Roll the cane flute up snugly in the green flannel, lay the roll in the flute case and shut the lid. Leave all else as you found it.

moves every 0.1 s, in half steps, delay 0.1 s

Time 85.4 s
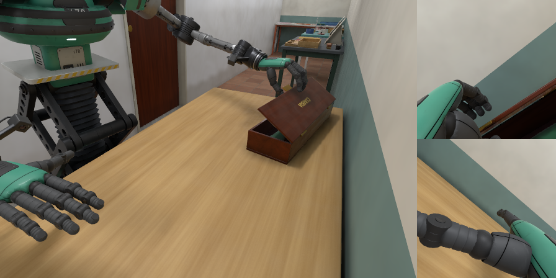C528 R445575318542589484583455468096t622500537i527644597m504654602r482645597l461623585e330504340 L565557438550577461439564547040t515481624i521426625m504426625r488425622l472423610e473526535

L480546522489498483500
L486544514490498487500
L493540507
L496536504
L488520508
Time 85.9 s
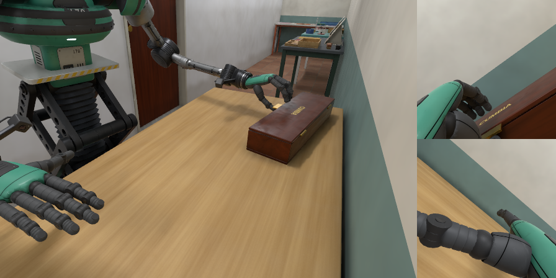C528 R445575318542589484583455468096t622500537i527644597m504654602r482645597l461623585e330504340 L560567443560566455447575540040t515481624i521426625m504426625r488425622l472423610e453546527

L477506516
L468498525
L464496529
L461482534503500506500
L457468539510500513500
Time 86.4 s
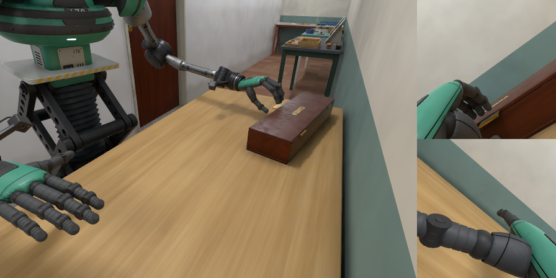C528 R445575318542589484583455468096t622500537i527644597m504654602r482645597l461623585e330504340 L553570448560566455448575540040t515481624i521426625m504426625r488425622l472423610e446547530

L452452540514500517500
L451444538517500520500
L454448533514500520500
L463458525511500517500
L480476514507500510500
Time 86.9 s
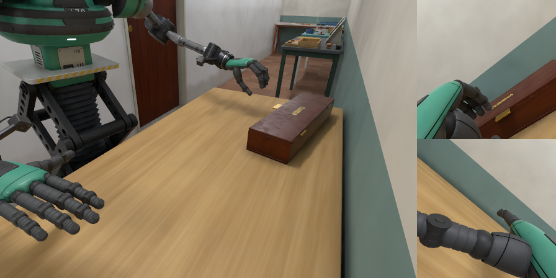C528 R445575318542589484583455468096t622500537i527644597m504654602r482645597l461623585e330504340 L540559459550579463437562547040t515481624i521426625m504426625r488425622l472423610e448523553

L494490503
hold
hold
hold
hold
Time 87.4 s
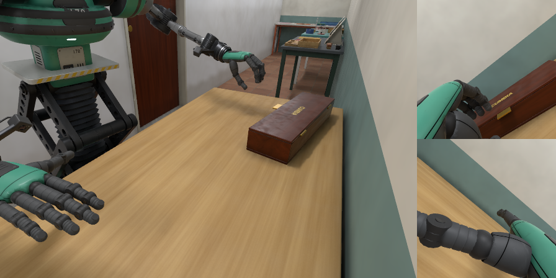C528 R445575318542589484583455468096t622500537i527644597m504654602r482645597l461623585e330504340 L537556460546582465435558549040t515481624i521426625m504426625r488425622l472423610e449516556

L500500500
hold
hold
hold
hold
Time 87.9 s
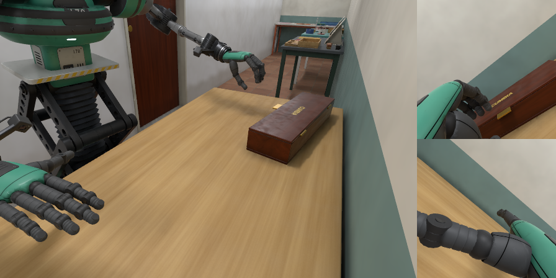C528 R445575318542589484583455468096t622500537i527644597m504654602r482645597l461623585e330504340 L538556460546582465435558549040t515481624i521426625m504426625r488425622l472423610e450516556

hold
hold
hold
hold
hold
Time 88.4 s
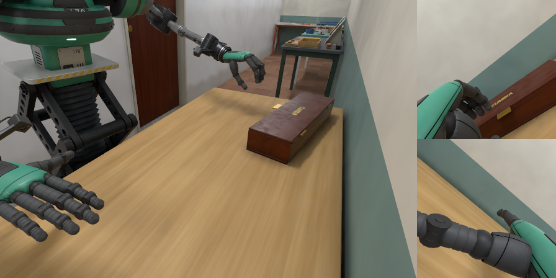C528 R445575318542589484583455468096t622500537i527644597m504654602r482645597l461623585e330504340 L538556460546582465435558549040t515481624i521426625m504426625r488425622l472423610e449516556

done
